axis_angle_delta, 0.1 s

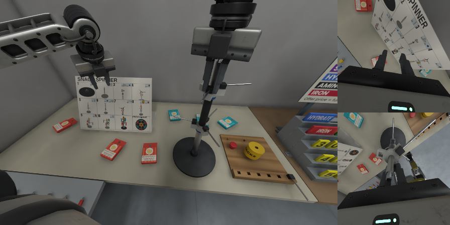R 400 17 372, 0 0 -100, -17 -99 0, 15. L 423 427 303, 21 36 -91, 87 -50 0, 36. Base. Head 20 40. Camera 120 29 506, 72 26 -64, 34 -94 0

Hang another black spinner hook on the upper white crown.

right position: 0.0 0.0 0.0; gripper: 2.9
base: 0.0 0.0 0.0
